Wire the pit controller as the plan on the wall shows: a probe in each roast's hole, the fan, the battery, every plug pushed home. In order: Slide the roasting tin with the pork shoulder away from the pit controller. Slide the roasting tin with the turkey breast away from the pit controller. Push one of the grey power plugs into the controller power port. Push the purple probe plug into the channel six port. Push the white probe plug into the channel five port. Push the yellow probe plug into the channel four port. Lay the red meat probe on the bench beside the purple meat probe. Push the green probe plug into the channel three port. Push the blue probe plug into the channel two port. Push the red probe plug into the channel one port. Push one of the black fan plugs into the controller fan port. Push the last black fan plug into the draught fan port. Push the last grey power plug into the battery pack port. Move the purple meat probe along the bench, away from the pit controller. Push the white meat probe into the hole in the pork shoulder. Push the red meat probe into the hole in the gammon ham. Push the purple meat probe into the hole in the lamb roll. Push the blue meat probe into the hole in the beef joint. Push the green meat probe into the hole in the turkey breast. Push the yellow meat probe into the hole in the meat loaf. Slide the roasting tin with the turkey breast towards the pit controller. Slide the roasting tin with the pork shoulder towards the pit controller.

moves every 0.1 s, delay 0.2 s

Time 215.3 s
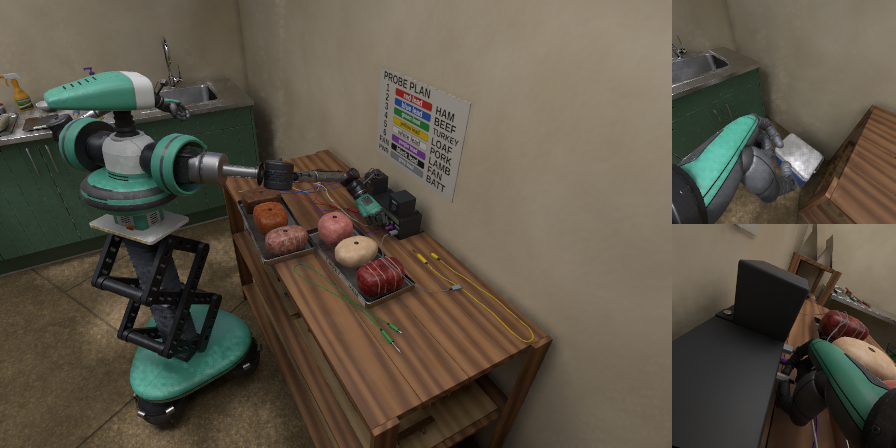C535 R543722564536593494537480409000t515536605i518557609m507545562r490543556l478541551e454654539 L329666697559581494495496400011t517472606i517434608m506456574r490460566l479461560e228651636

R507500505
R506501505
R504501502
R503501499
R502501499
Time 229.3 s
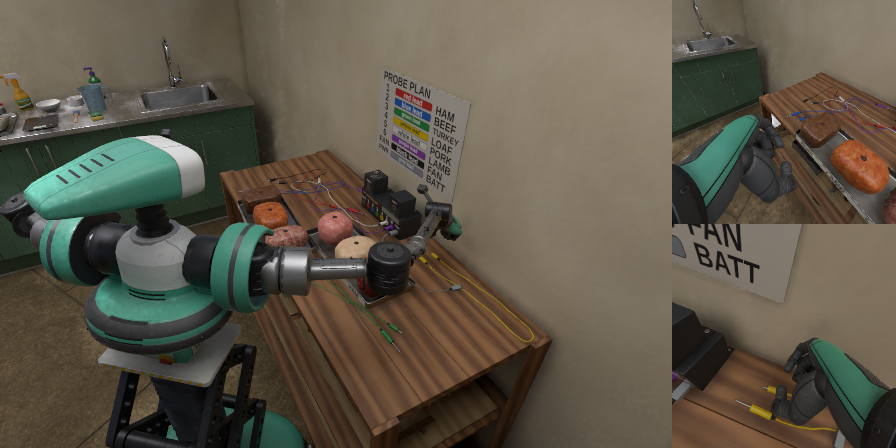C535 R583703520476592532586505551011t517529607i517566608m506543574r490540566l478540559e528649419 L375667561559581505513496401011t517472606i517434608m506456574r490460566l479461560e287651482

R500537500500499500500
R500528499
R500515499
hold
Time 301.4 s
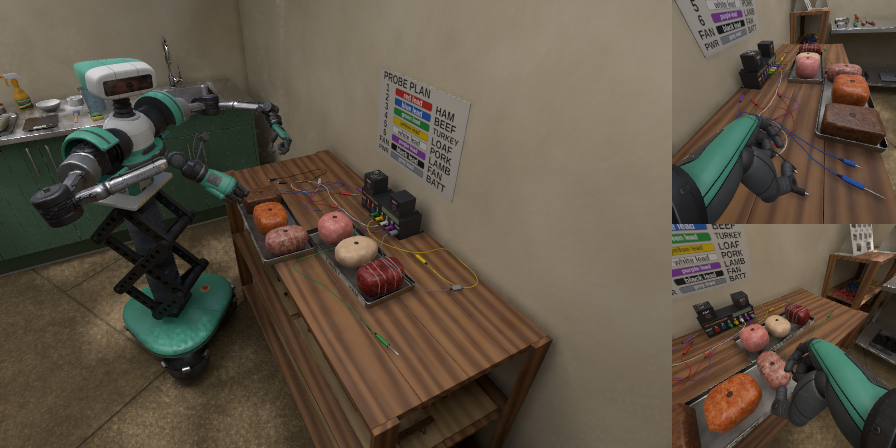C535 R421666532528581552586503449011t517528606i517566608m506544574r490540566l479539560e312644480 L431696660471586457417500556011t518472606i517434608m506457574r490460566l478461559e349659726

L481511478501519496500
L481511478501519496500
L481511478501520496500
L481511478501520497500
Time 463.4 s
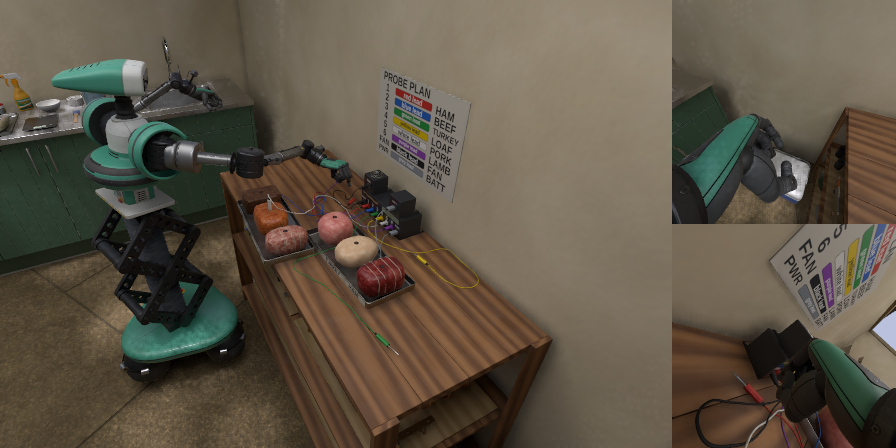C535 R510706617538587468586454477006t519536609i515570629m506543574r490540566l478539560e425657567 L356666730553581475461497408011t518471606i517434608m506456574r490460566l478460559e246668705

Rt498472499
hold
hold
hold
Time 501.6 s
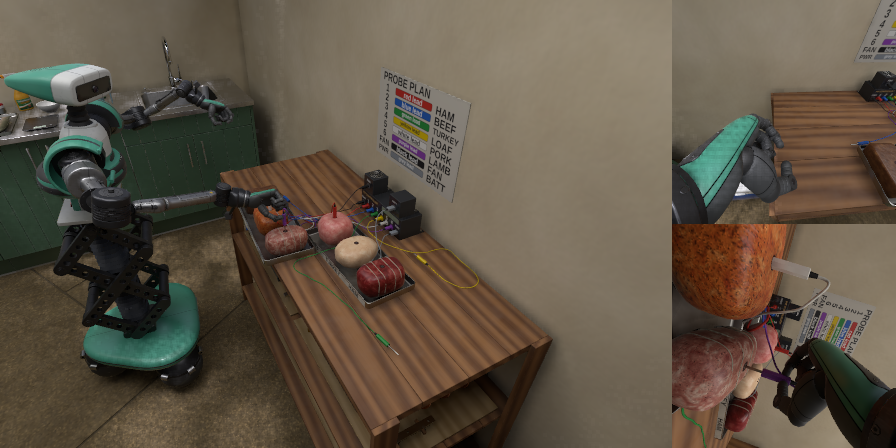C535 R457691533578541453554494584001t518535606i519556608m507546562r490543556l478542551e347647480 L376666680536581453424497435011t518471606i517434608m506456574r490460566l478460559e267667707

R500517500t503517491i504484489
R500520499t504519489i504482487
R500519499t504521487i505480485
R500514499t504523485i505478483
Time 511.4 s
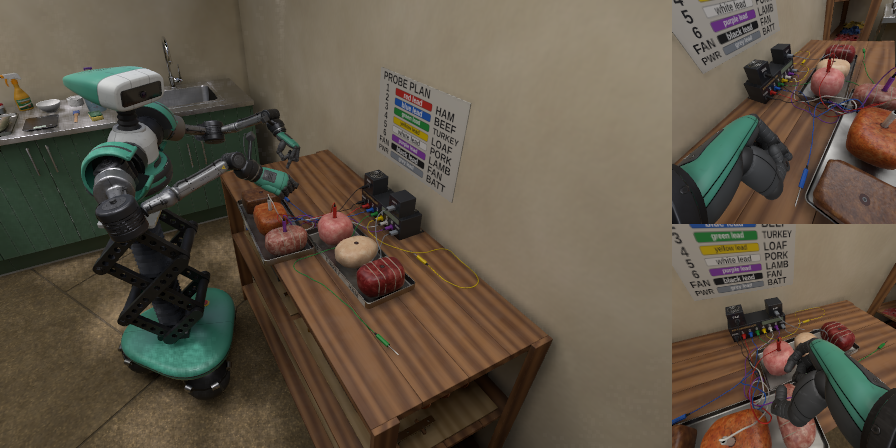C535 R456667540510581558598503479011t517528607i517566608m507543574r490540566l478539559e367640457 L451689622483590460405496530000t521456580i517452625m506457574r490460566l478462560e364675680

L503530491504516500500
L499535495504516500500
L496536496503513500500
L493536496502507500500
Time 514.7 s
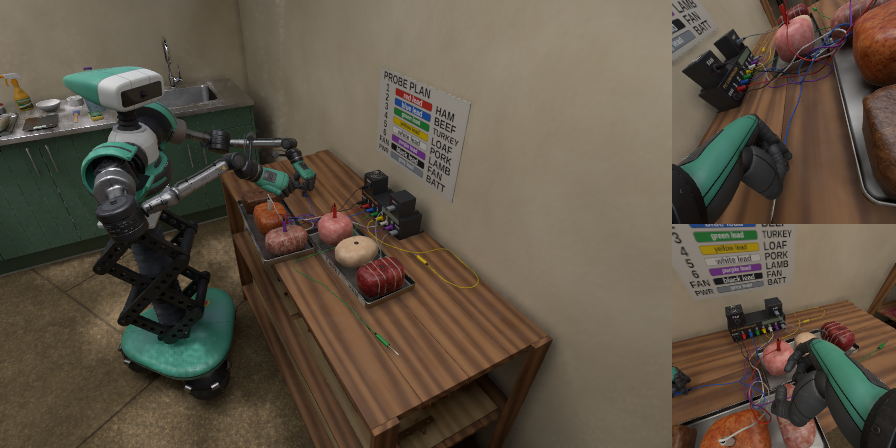C535 R456667540510581558598503479011t517528607i517566608m507543574r490540566l478539559e367640457 L463721626492599486422503562000t521456580i517450625m506457574r490460566l478462560e369681670

L485459516i500501500
L484463519
L487470517
L491479513
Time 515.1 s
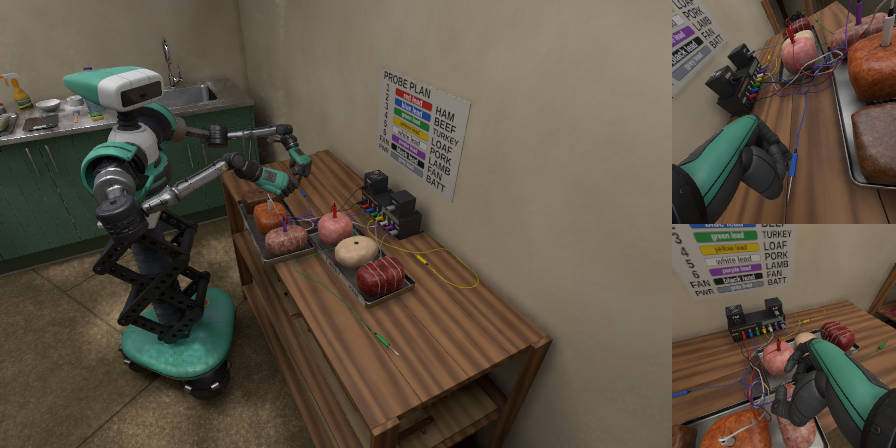C535 R456667540510581558598503479011t517528607i517566608m507543574r490540566l478539559e367640457 L458706632493599486422503562000t521456580i517452625m506457574r490460566l478462560e366677677

L495488506
L498496502
hold
hold
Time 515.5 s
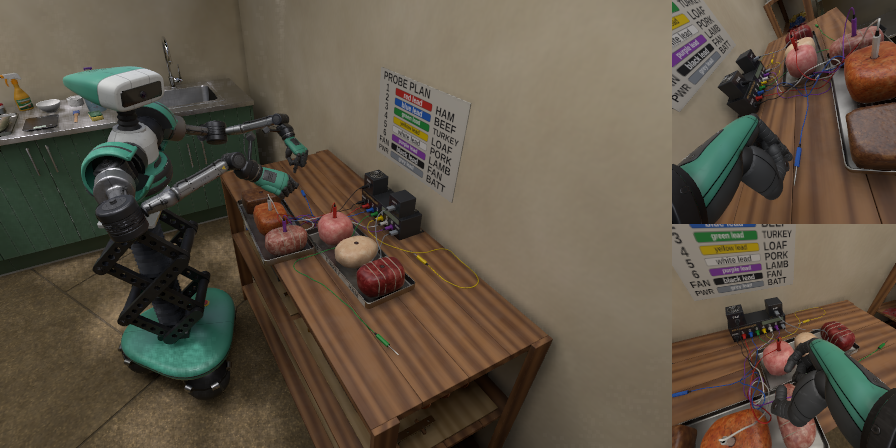C535 R456667540510581558598503479011t517528607i517566608m507543574r490540566l478539559e367640457 L456700635493599486422503562000t521456580i517453624m506457574r490460566l478462560e364675680

R500500514499498500500 L497497506499496500500
R501500530498496500500 L493493513497491500500
R502499547498494499500 L490489520495486500500
R502498556497493499500 L488488524494483500500e475496521
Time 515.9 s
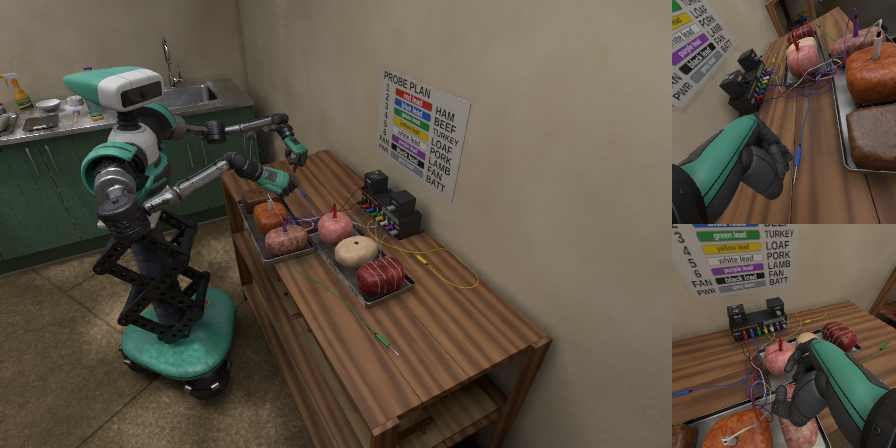C535 R456667545508582557598503481011t517528607i517566608m507543574r490540566l478539559e371639459 L454699637494599484418504558000t521456580i517453624m506457574r490460566l478462560e362675682

R502499560497492499500 L487487526494482500500
R502499559497492499500e535488536 L486487526494482501500
R502500559497492499500e532488538 L486487525493482501500
R502499559497492499500e531490543 L486487525493482500500
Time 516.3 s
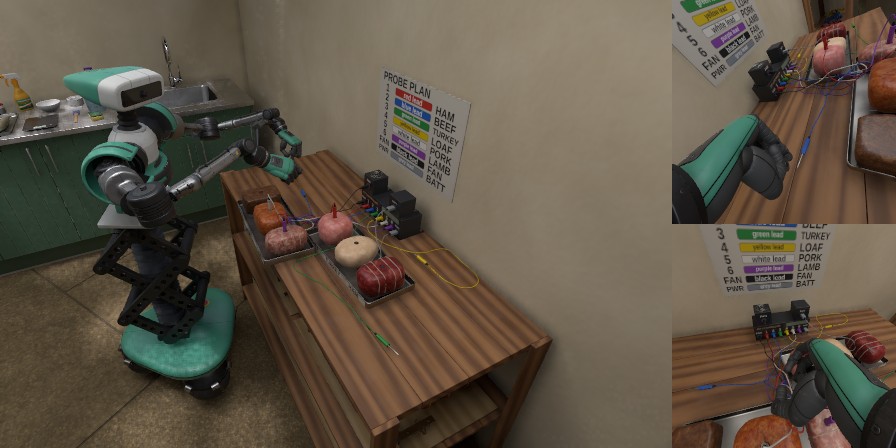C535 R457667569503584554600502492011t517528607i517566608m507543574r490540566l478539559e385636472 L450693647499597475407508536000t521456580i517453624m506457574r490460566l478462560e351673690

R503500559497493499500e529494546 L486487525494482500500
R503499559498493499500e525495547 L487486525494482500500
R502501559498492499500e521495548 L487487525494482501500
R502503559497492499500 L486487525494482500500
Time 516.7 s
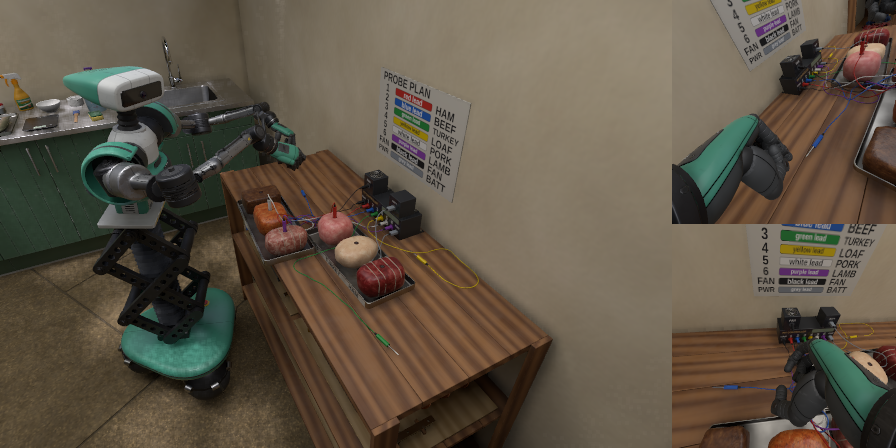C535 R458667593498586550600501503011t517528607i517566608m507543574r490540566l478539559e397632490 L445688657506594467401510510000t521456580i517453624m506457574r490460566l478462560e339669697

R502509558497492499500 L485487524494482500500
R503516555497493498500 L486487524493482500500
R503529548498493498500e508511545 L486487525493482501500
R502540538498492499500 L486487525494482501500
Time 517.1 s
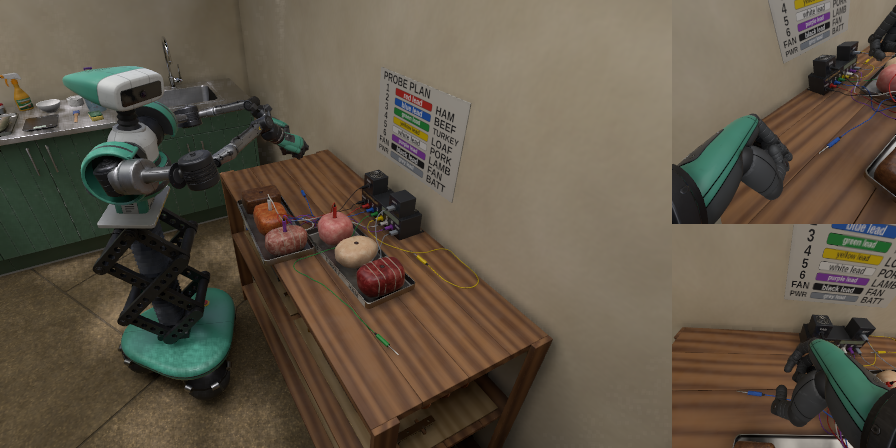C535 R459671616493589546599501514011t517528607i517566608m507543574r490540566l478539559e404633511 L439683667516591461402510483000t521456580i517453624m506457574r490460566l478462560e328661702

R502550523498492499500 L486486524494482501500
R501555510497493499500 L486486523494482500500
R501559502497493498500e501526507 L486486523494481500500
R501559500498493499500e500525506 L486487523494481500500
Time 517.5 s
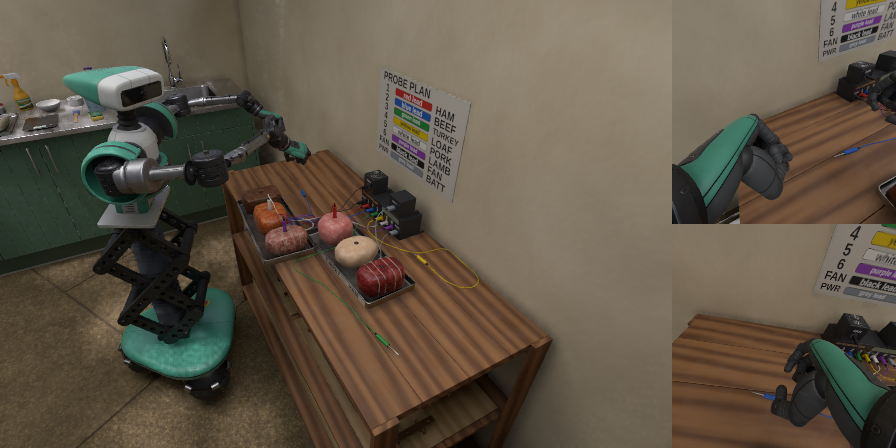C535 R459689628489590541597501525011t517528607i517566608m507543574r490540566l478539559e405641522 L434677677526587459409507458000t521456580i517453624m506457574r490460566l478462560e316646704

R501555499499495499500 L486487524494482500500
R500550498 L486487524494482500500
R500539499 L486487523494483500500
R500528499 L487488522494483501500
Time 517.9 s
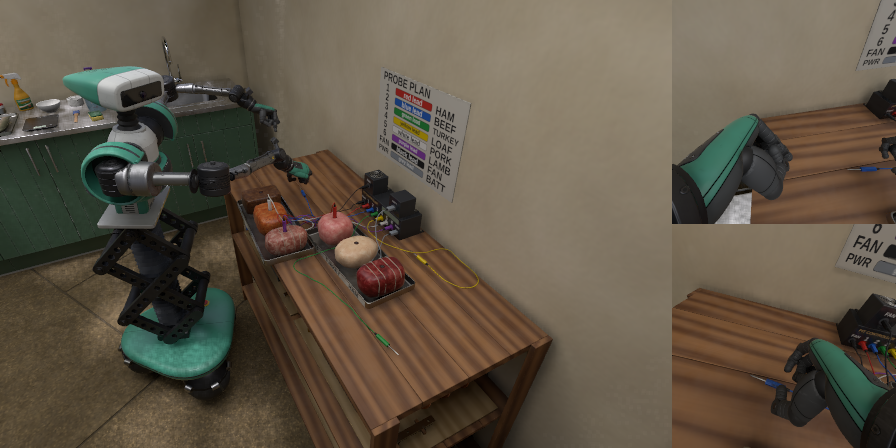C535 R459712628487591538595500532011t517528607i517566608m507543574r490540566l478539559e405652525 L429672687537584460423503436000t521456580i517453624m506457574r490460566l478462560e307629701

R500514499 L489489518495486501500
L492492513496489500500
R500500500 L496496507
hold
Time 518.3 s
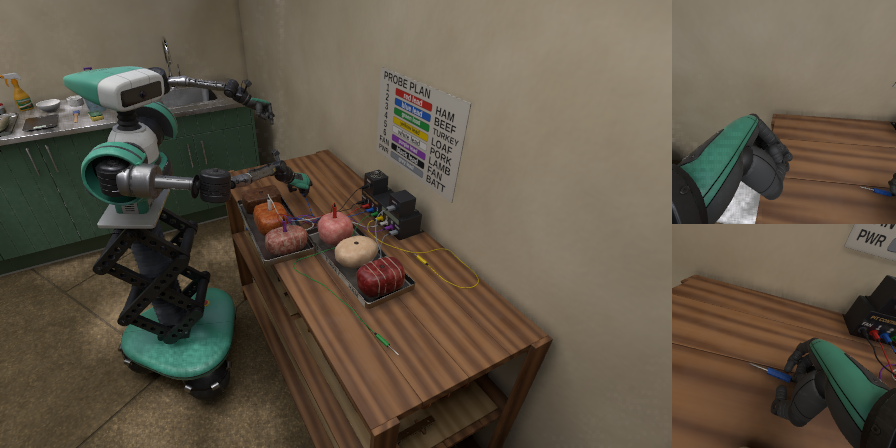C535 R459719627487591539595500532011t517528607i517566608m507543574r490540566l478539559e405656526 L425667694545581462438497422000t521456580i517453624m506457574r490460566l478462560e303622699

hold
L500500500
hold
hold
R501499500
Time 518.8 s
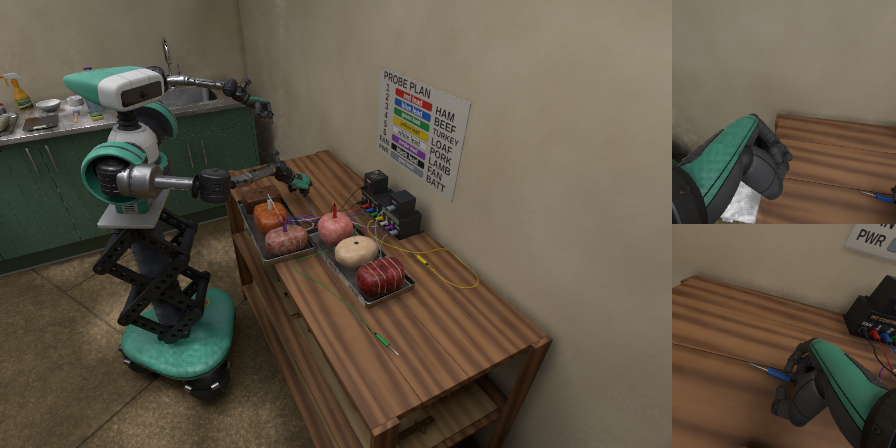C535 R459720627487591539595500532011t517528607i517566608m507543574r490540566l478539559e405656526 L425667695545581462439497421000t521456580i517453624m506457574r490460566l478462560e302622698

hold
hold
hold
R505508501
R510515501
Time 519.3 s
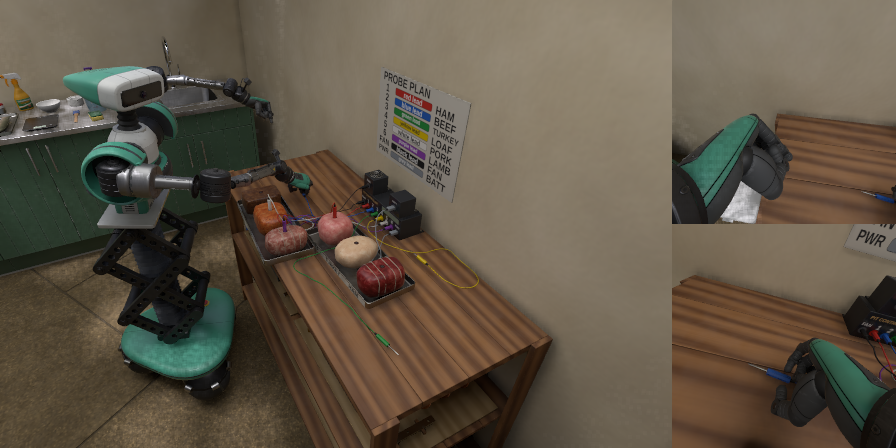C535 R459719627487591539595500532011t517528607i517566608m507543574r490540566l478539559e405656526 L425667695545581462439497421000t521456580i517453624m506457574r490460566l478462560e302622698

R510519501e498508513
R508516501
R504513501
R502511500
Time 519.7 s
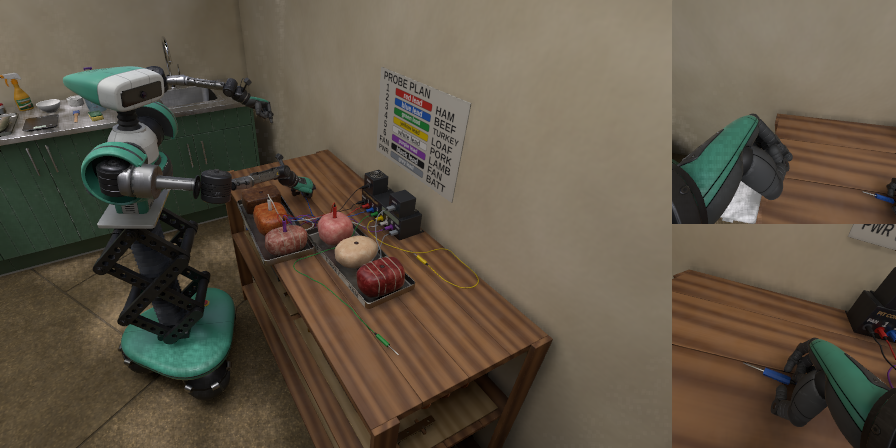C535 R463726628487591539595500532011t517528607i517566608m507543574r490540566l478539559e404659530 L425667695545581462439497421000t521456580i517453624m506457574r490460566l478462560e302622698

hold
R500505499499500500500
hold
hold
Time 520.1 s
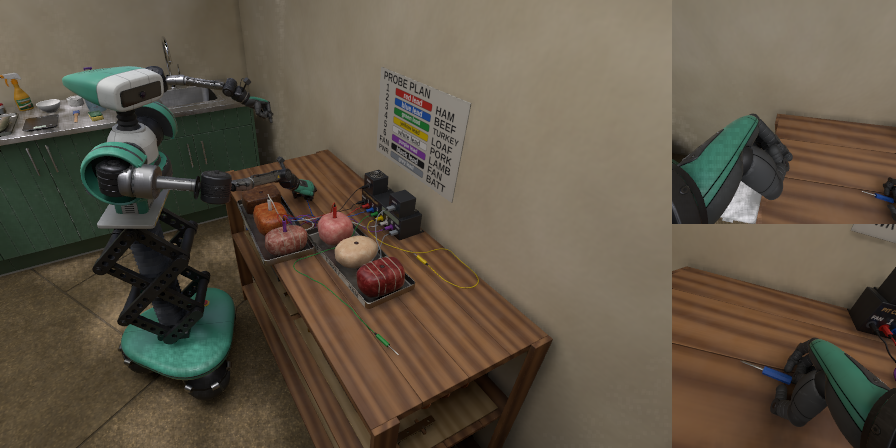C535 R463728628487591539595500532011t518529606i517565607m507543574r490540566l478539559e403661532 L424667695545581462439497421000t521456580i517453624m506457574r490460566l478462560e302622698

Rt499502501i500498501
Rt499505501i500496501
Ri500495500
Ri501495500
Ri500495500
Ri500495500
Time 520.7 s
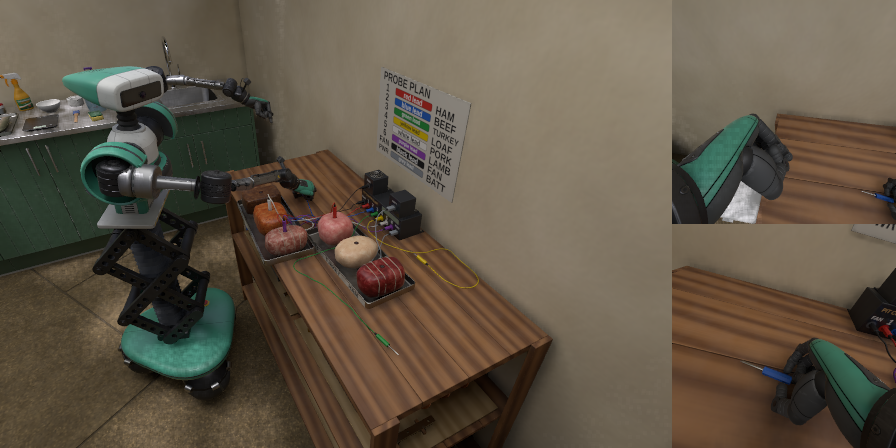C535 R463728628487591539595500532005t518532606i518562608m507543574r490540566l478539559e403660532 L424667695545581462439497421000t521456580i517453624m506457574r490460566l478462560e302622698

Rt499502500i500495500
Rt500502498i501497498
Rt501513493i503489493m500500498r500500498l501501498
Rt502521488i504482487m500500497r500500497
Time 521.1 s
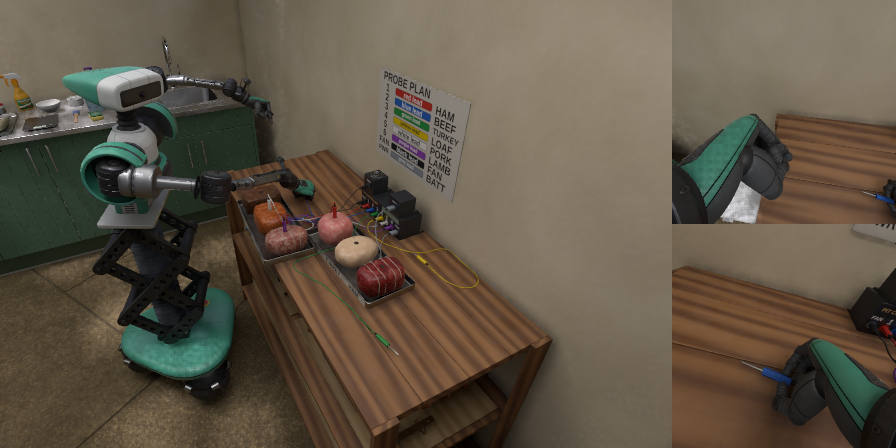C535 R463728628487591539595500532003t518533606i518557608m507543574r490540566l478539559e403660532 L424667695545581462439497421000t521456580i517453624m506457574r490460566l478462560e302622698

R500502499t502522487i503480486m500500497l501500497 L500498499
R500497499t502523486i501479485m500500497r500500497l501500498 L497492496
R501489499m500500497r500500497l500500498 L493483492500500501500
R501475500t503521488i504480487m500500497l500500498 L489474487
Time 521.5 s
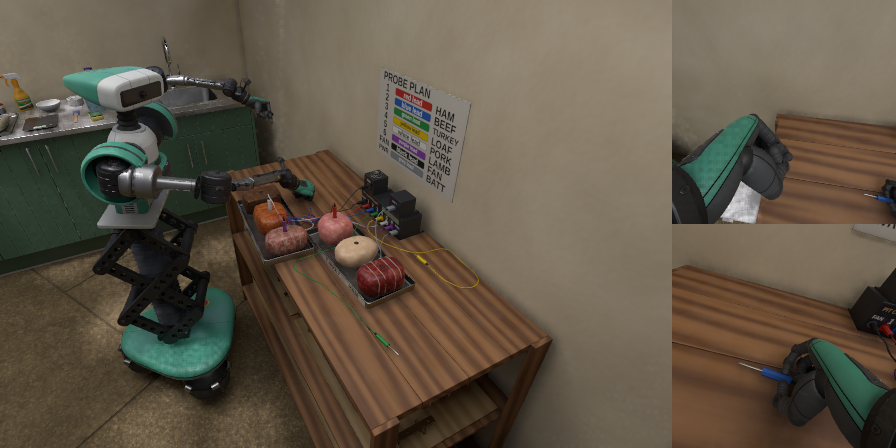C535 R463728628487591538595500532000t518535605i519556606m507544571r490540563l479539557e403660531 L424666695545581462439497421000t521456580i517453624m506457574r490460566l478462560e302621698

R501464500t502517491i503483490m500500497r500500497l500500498 L486468484
R500461501496497496500t502513494i503487493m500500497l500501498 L487472485
R501464501493495492500t502511494i502489493m500500497r500501497l500501498e503475501 L490479490
R501470503490493489500m500500497r500501497l500501498 L496489495
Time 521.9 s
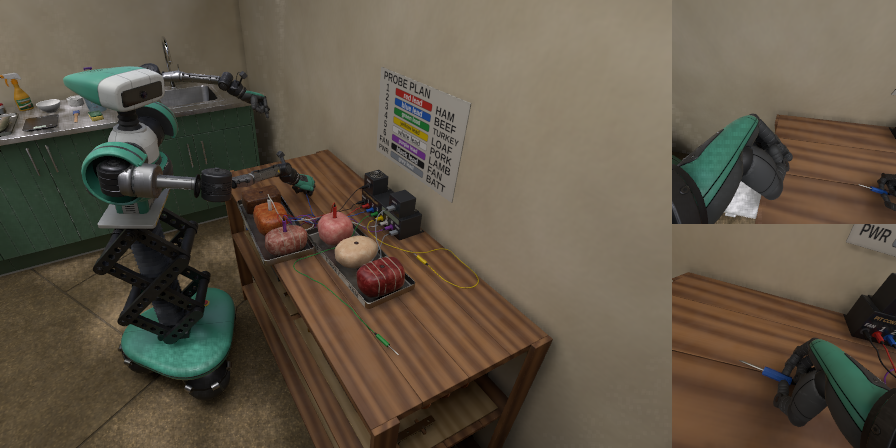C535 R464718628487592538595500532000t518535606i519556607m507544567r490540560l479540554e405655529 L420656689545581462439497421000t521456580i517453624m506457574r490460566l478462560e297617695

R502474503489492488500t501510494i502490494m500500497l500501498 L499496499
R501476503488491487500m500501498r500501498l500501498
R501476502488491487500
R500476502488491487500
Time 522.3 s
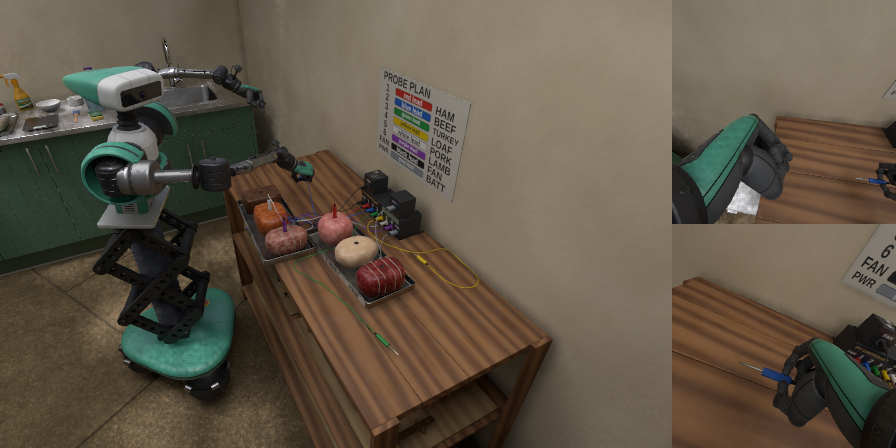C535 R465706628499597524590491542000t518535606i519556607m507544563r490541557l478541552e405646531 L418652688545581462439496421000t521456580i517453624m506457574r490460566l478462560e296617695

R501476502488492487500t501510495r500502500
R501476503488492487500e497480509
R501477503488492487500e496480508
R501477502488491487500e496481506
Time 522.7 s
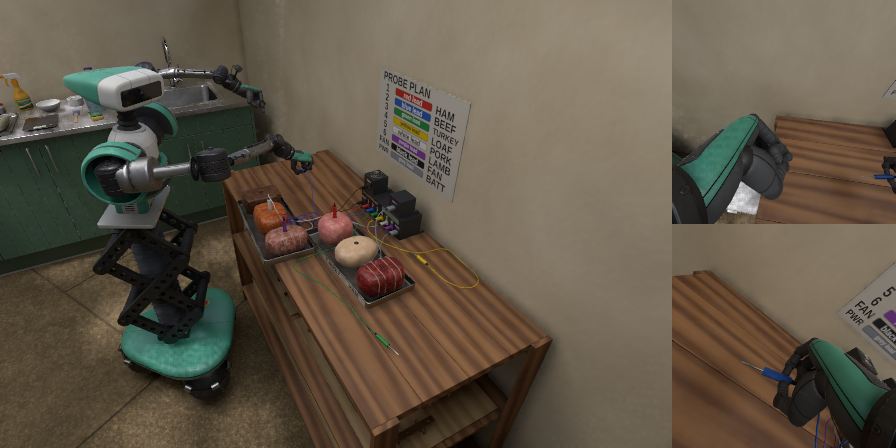C535 R466697629515599508582483555001t518535606i519556607m507545563r490543556l478542551e404638534 L418652688545581462439496421000t521456580i517453624m506457574r490460566l478462560e296617695

R501477501488491487500
R501477502488492487500
R501477502488492487500
R501478502488492487500
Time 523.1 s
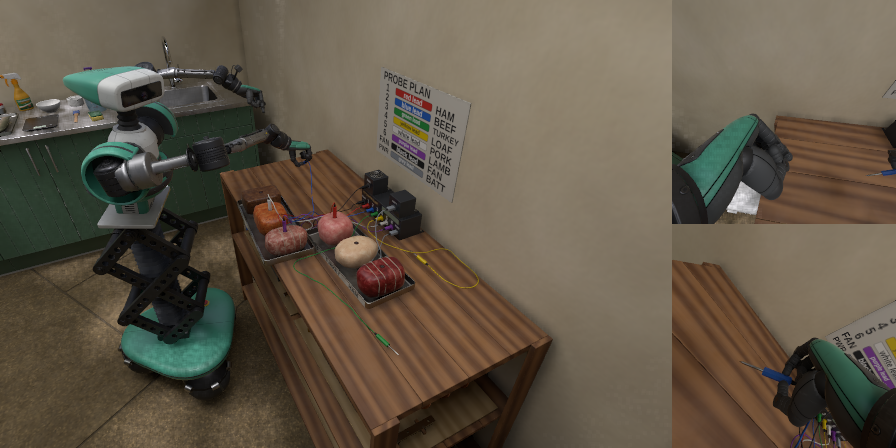C535 R467687629533594495570479568001t518535606i519556607m507545563r490543556l478542551e402631537 L418652688544581462439496421000t521456580i517453624m506457574r490460566l478462560e296617695

R501478502488492487500
R502477502489491486500
R503478501489491486500
R504479501488492487500
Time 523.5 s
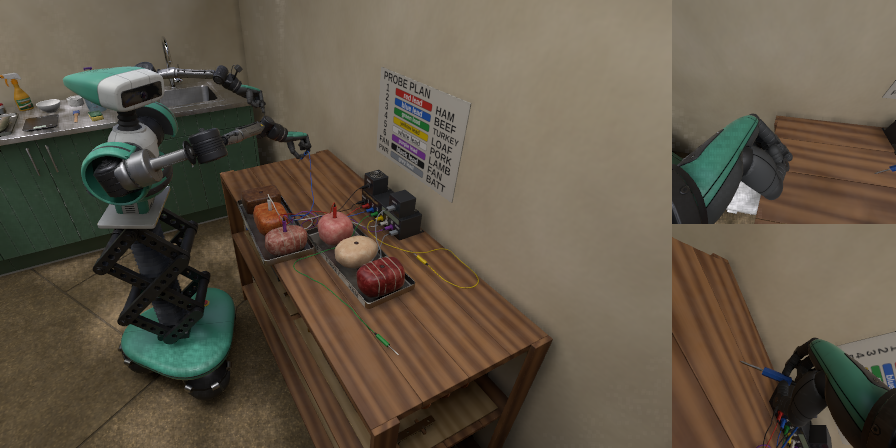C535 R468678629551585484558480579001t518535606i519556607m507545563r490543556l478542551e401626538 L418652688545581462439496421000t521456580i517453624m506457574r490460566l478462560e296617695

R505479501488492487500e498495502
R507480502488492487500e500501500
R510483502489491487500e502505499
R515490502488491487500e503510502
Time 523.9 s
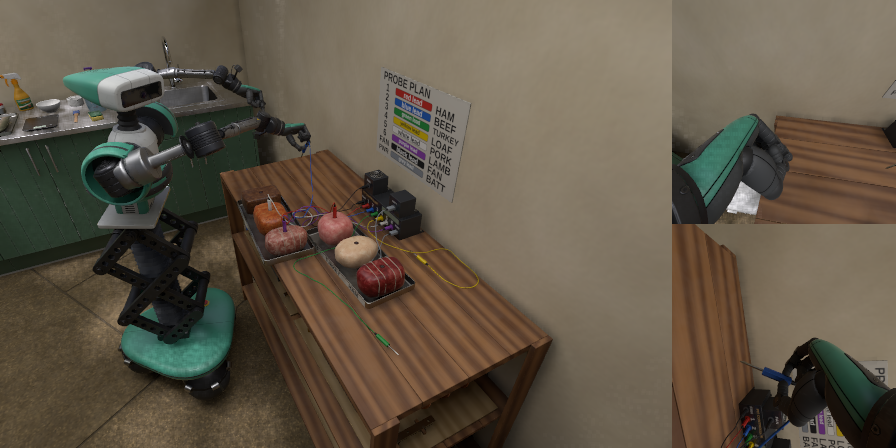C535 R471669630568570479545484588001t518535606i519556607m507545563r490543556l478542551e400623539 L418652688545581462439496421000t521456580i517453624m506457574r490460566l478462560e296617695

R519498502488492487500t502512494i502488493e504516503 Le501501500
R521500503489492487500t502514492i503486491e503516505
R520502503489492487500t502517491i502484489e503518504
R517502502490493489500t503519489i501482487e502516502
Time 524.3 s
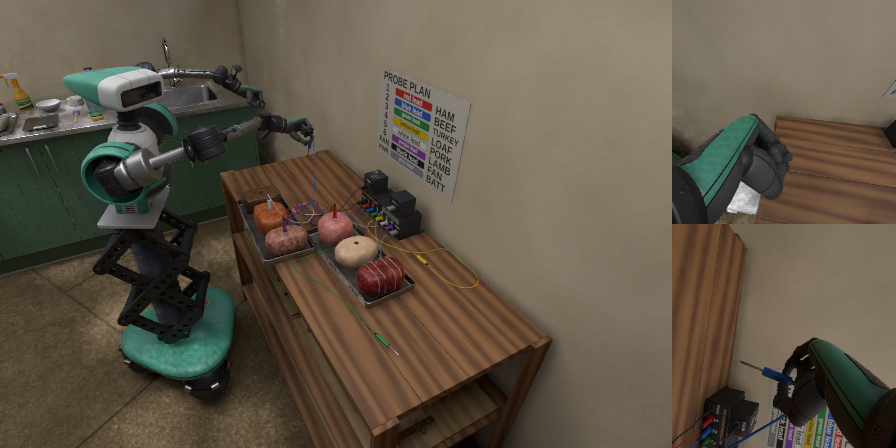C535 R478664631582553477532492595001t518535606i522556608m507545563r490543556l478542551e401629540 L418652688545581462439496421000t521456580i517453624m506457574r490460566l478462560e296617695

R513502501493495492500t503521487i503480486e502515501
R507500500497497495500i504481486e502509499
Rt502516491i503485490m500501499r499501499l500501499
R500499500t502512494i502488493m500501498r499501498
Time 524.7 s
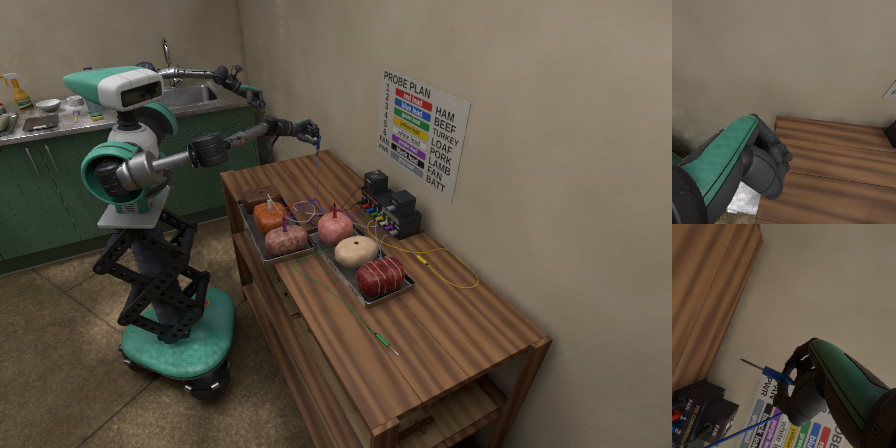C535 R485665632590539479523500597000t518535605i519556607m507545563r490543556l478542551e402634541 L418652688545581462439496421000t521456580i517453624m506457574r490460566l478462560e296617695

Rt502510495i502490494m500501499
Rr500499500
Ri500489493m500500501l501499501
hold
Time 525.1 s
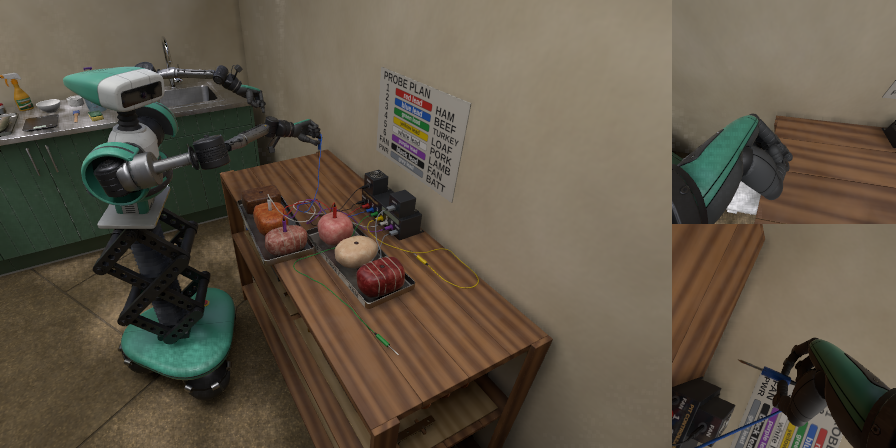C535 R485664632590538480522500598001t519535606i521556608m507546561r490544555l478543550e402634541 L418652688545581462439496421000t521456580i517453624m506457574r490460566l478462560e296617695

B500499500
B501495501
B503488502
B504481503
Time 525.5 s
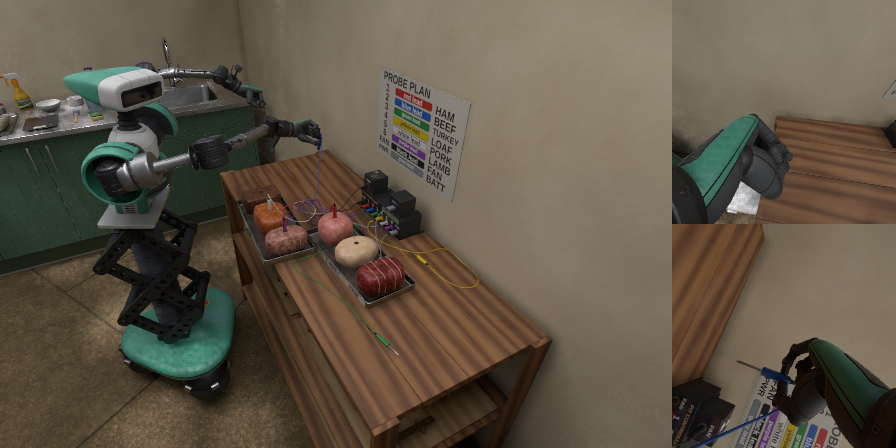C535 R485665631590538480522500598001t519535606i522556608m507546562r490543555l478542550e402634541 L418652688545581462439496421000t521456580i517453624m506457574r490460566l478462560e296617694

B505474503
B507468504
B508461506
B509456507
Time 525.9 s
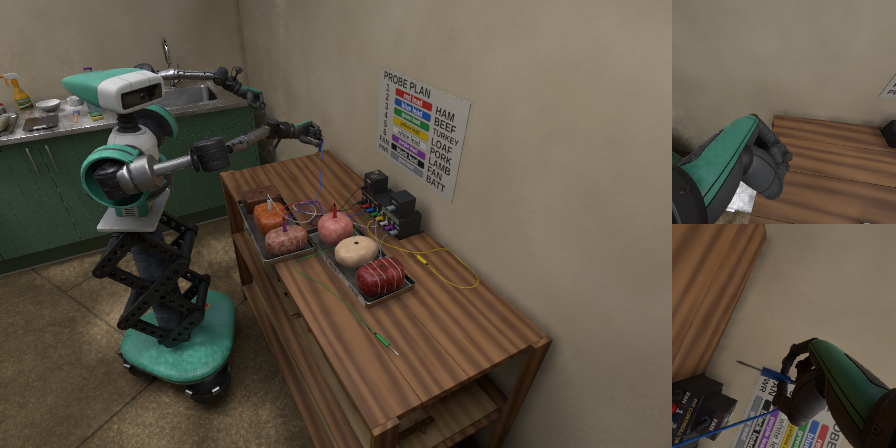C535 R487665625590538480521500598001t519535606i522556608m507546562r490543555l478542551e406634532 L420652680545581462440496420000t521456580i517453624m506457574r490460566l478462560e299617684

B510450508
B512445508
B513440509
B513436509
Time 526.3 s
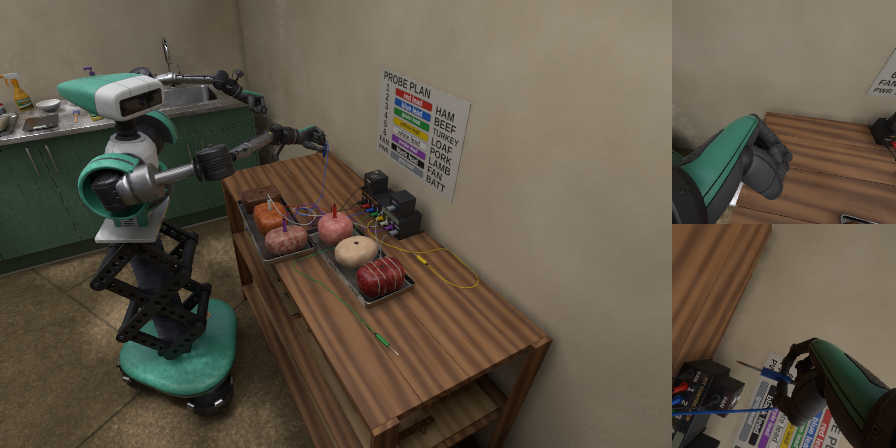C535 R492665611591538482519500598001t519535606i522556608m507546562r490543555l478542551e413634515 L424652665546581463441496419000t521456580i517453624m506457574r490460566l478462560e303617665

B514432510
B515429511
B516427511
B515425511
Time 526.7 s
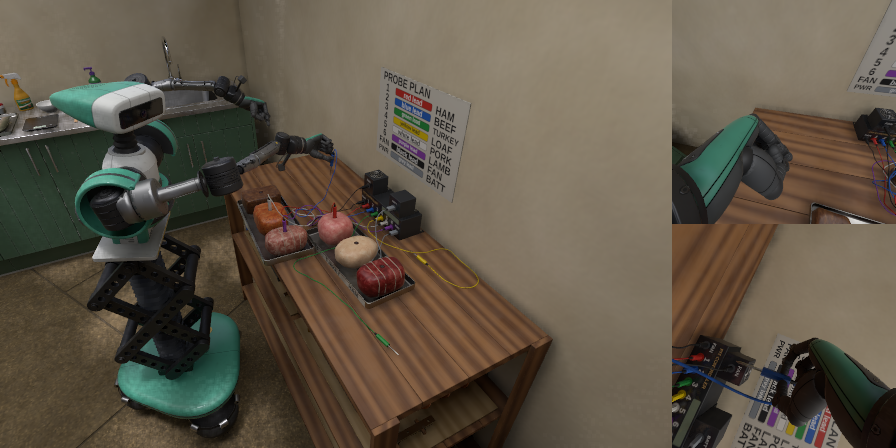C535 R501665590591538484517500599001t519535606i522556608m507546562r490543555l478542551e424634492 L431652642547581464443496418000t521456580i517453624m506457574r490460566l478462560e310617639

Rt502511495 B516424511
B516424512
Rt500512494i499488493 B516424511
B516424511
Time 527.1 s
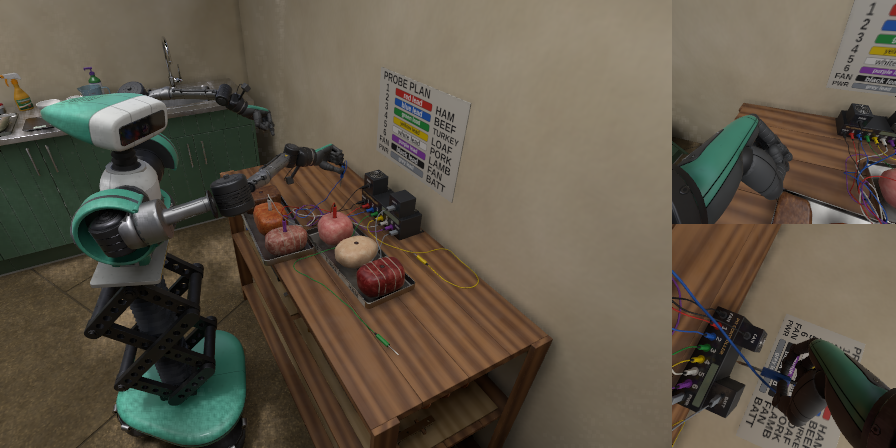C535 R511664566592538487514500599001t519535606i522556608m507546562r490543555l478542551e437634466 L439652616548581466446496416000t521456580i517453624m506457574r490460566l478462560e318617609

B516425511
B515428511
B514431510
B514434510
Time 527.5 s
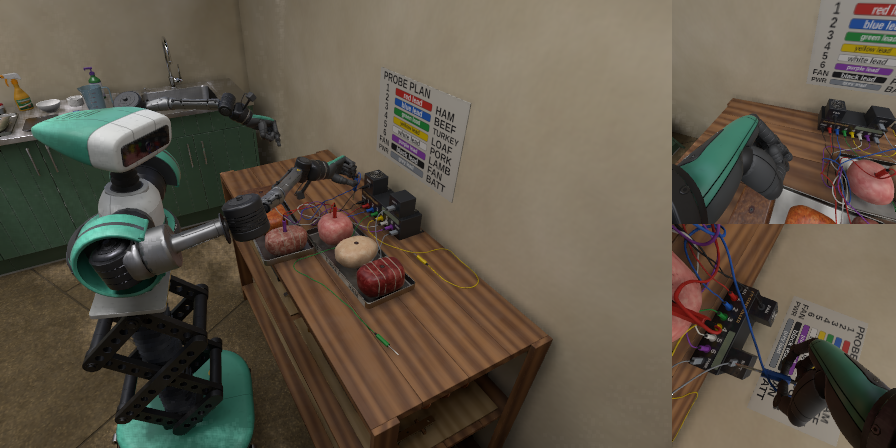C535 R521665543592538490510500599001t518535606i522556608m507546562r490543555l478542551e451634440 L448652590549581467449496414000t521456580i517453624m506457574r490460566l478462560e327617580

B513437510
B512442509
B511447508
B510452507
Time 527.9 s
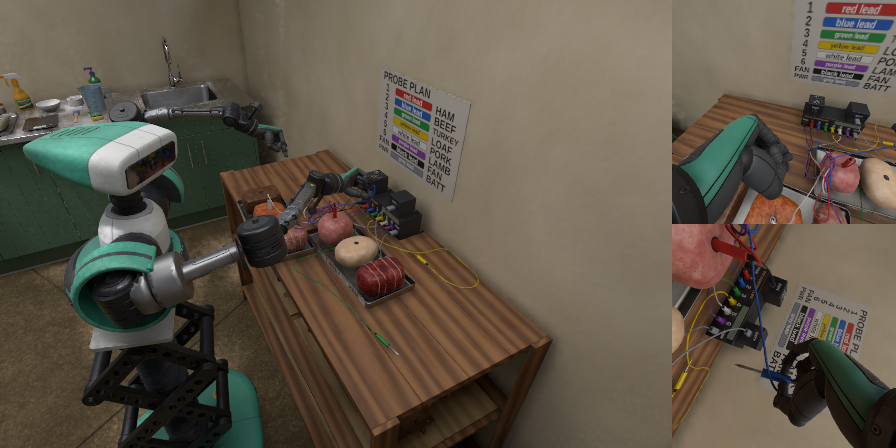C535 R531665523592538493508500600001t518535606i522556608m507546562r490543555l478542551e463634419 L457652569550581469451496413000t521456580i517453624m506457574r490460566l478462560e336617555

B509457506
B508464505
B506471504
B505477503
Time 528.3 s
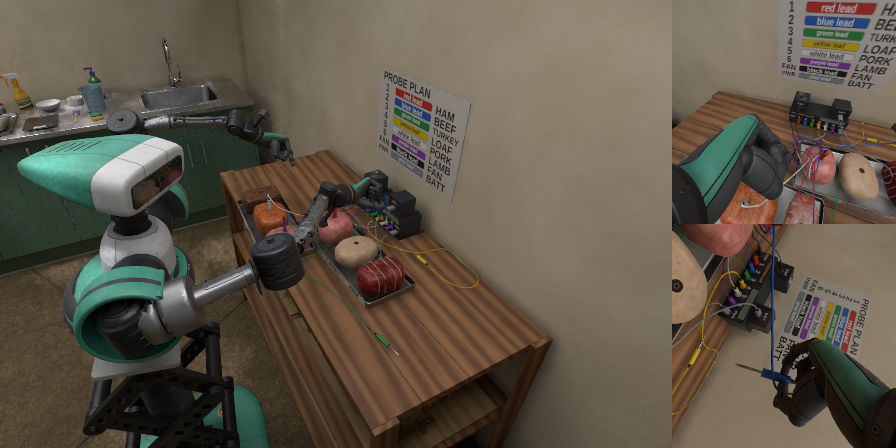C535 R539665509592538495506500600001t518535606i522556608m507546562r490543555l478542551e472634405 L463652553550581470453496412000t521456580i517453624m506457574r490460566l478462560e342617539

B503483502
B502491502
hold
hold
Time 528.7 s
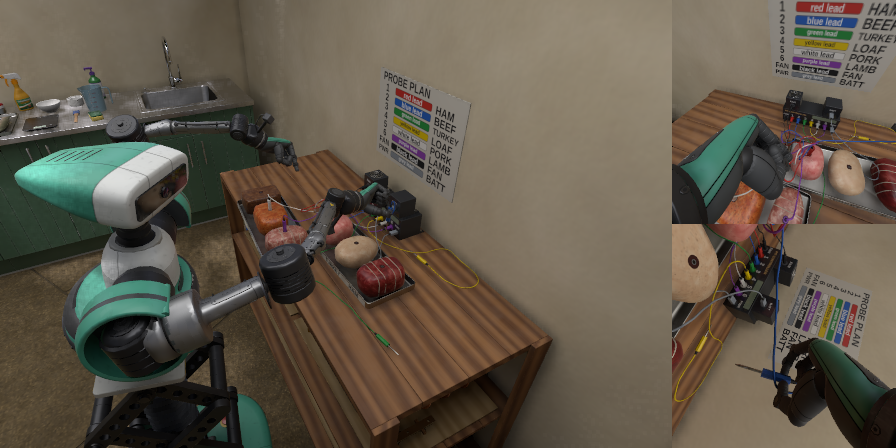C535 R542665502592538496505500600001t518535606i522556608m507546562r490543555l478542551e476634399 L467652546550581470454496411000t521456580i517453624m506457574r490460566l478462560e345617532

hold
hold
hold
hold
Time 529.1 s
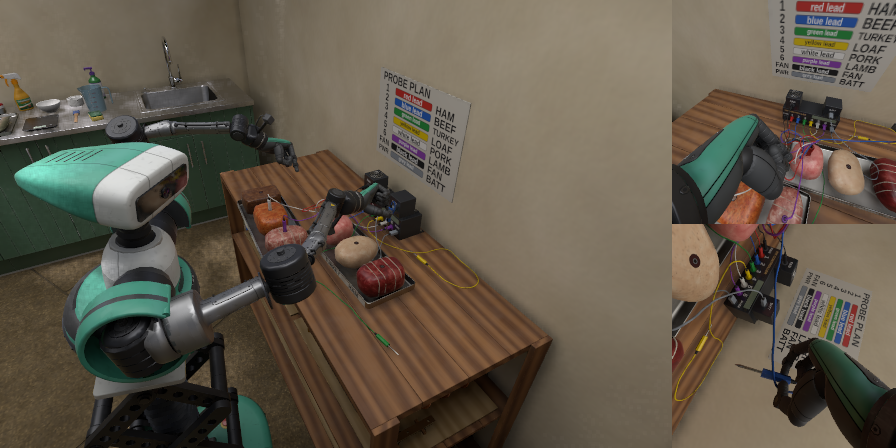C535 R542665503593538496505500600001t518535606i522556608m507546562r490543555l478542551e476634399 L466652547551581470454496411000t521456580i517453624m506457574r490460566l478462560e345617532

hold
hold
R498500494502497499500
R497500486504493498500
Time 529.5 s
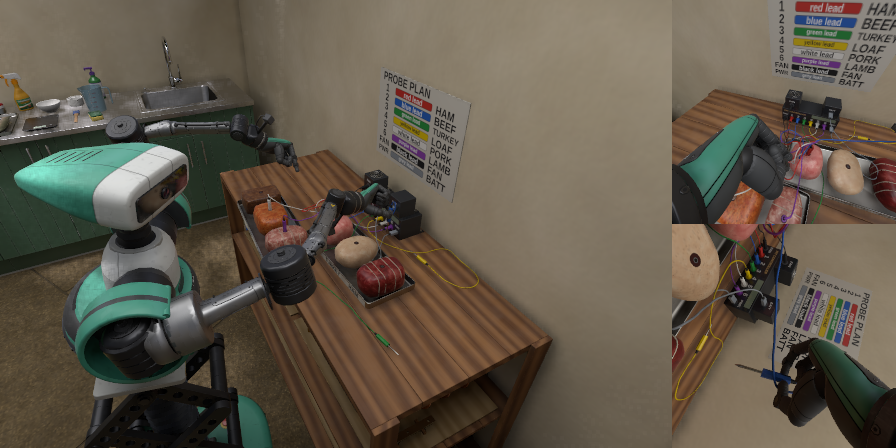C535 R542665503593538496505500600001t518535606i522556608m507546562r490543555l478542551e476634399 L467652546551581470454496411000t521456580i517453624m506457574r490460566l478462560e345617532

R497501477507490496500t501513493i499487492
R496502472509488496500t502516491i500485490
R495506471510486496500t502518490i500483489
R495510472509487496500t503520488i502481487
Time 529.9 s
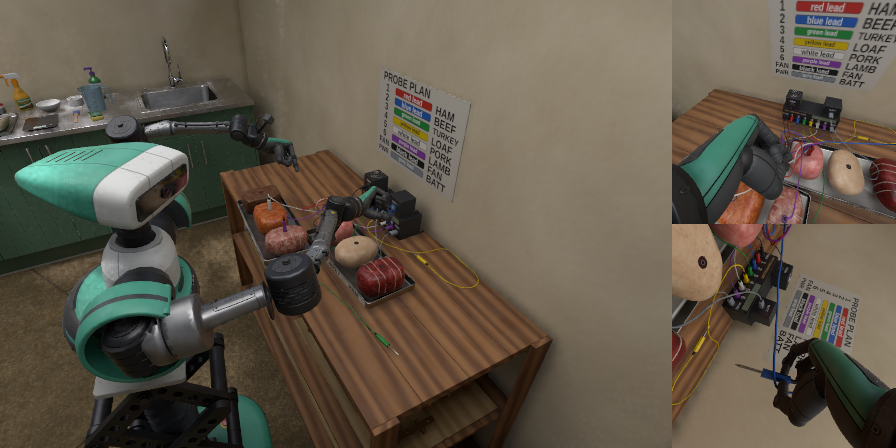C535 R541665497594534507495493600001t517535606i522556608m507546562r490543555l478542551e482636384 L466652546551581470454496411000t521456580i517453624m506457574r490460566l478462560e345617532

R495519476506491496500t503522486i504479485
R496525481503496498500t504524483i505477482e502523475
R497526488
R499521494
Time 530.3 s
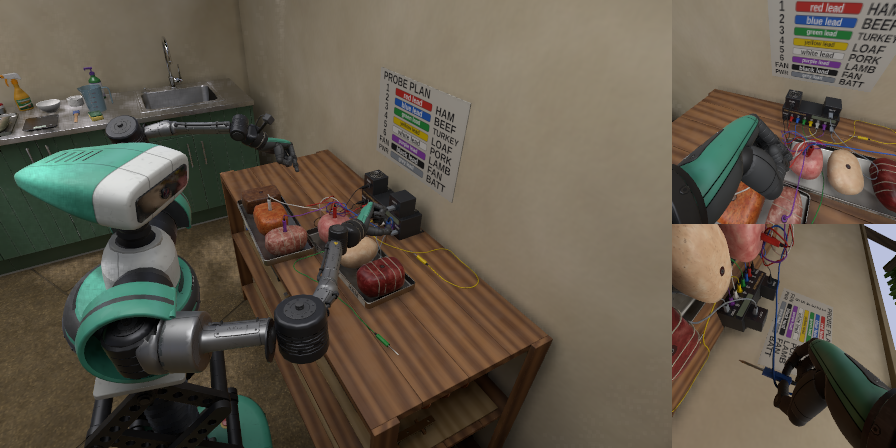C535 R538670488593527525479483596000t517536606i519556608m507546562r490543555l478542551e484646369 L466652546551581470454496411000t521456580i517453624m506457574r490460566l478462560e345617532

R500513498t503523485i505478484
Rt502519489i504481488m500500499r500501499l500501500
Rt501514492i503485491l500501499
Rt501512494i502487493
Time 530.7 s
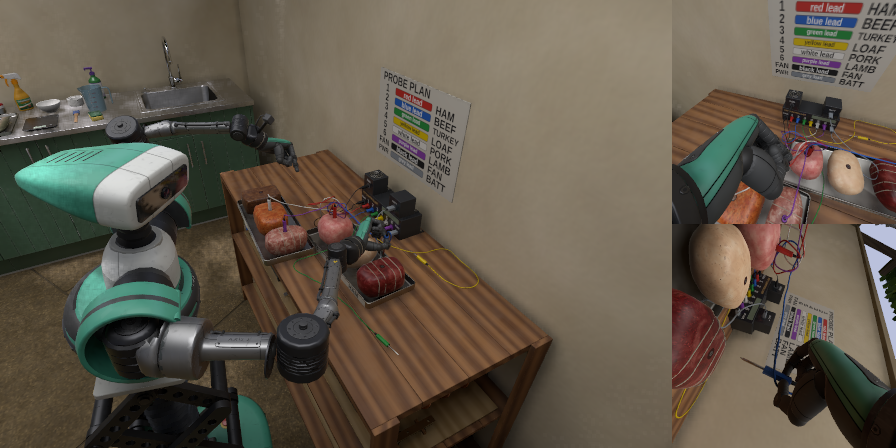C535 R538677485593527525479483596000t518536606i519556608m507546562r490543555l478542551e484651367 L467652546551581470454496411000t521456580i517453624m506457574r490460566l478462560e345617532

R500500499
R499505498500499500500m500500501l500500501
R499509497
R499512496
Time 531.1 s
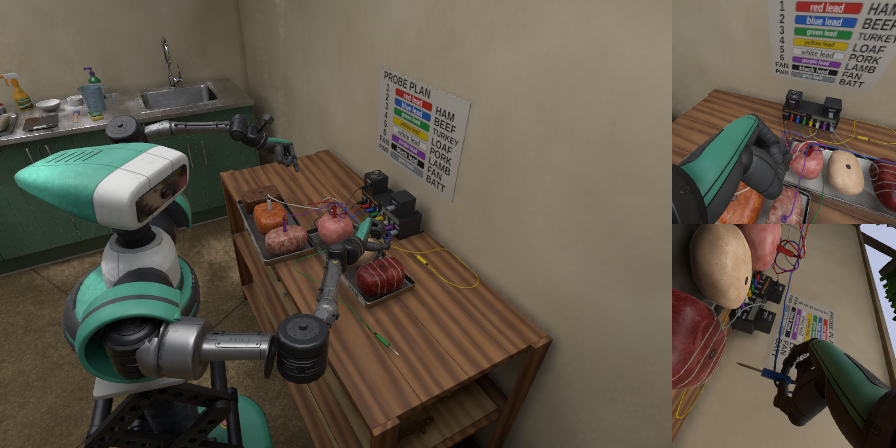C535 R538677485593527525479483596001t517535606i522556608m507546561r490544555l478543550e484651367 L466652546551581470454496411000t521456580i517453624m506457574r490460566l478462560e345617532

R499512495
R498511496
R499509496r500499501l501499500
R499508498
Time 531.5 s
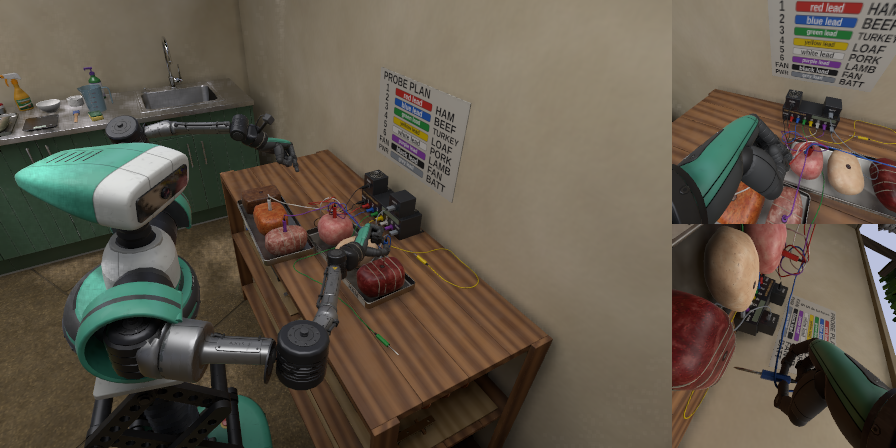C535 R538682484593527526478483596001t517535606i522556608m507546562r490544555l477543550e484655366 L467652546551581470454496411000t521456580i517453624m506457574r490460566l478462560e345617532

R500506498
R499506500499500500500
R500505501498500499500
R499505502498500499500
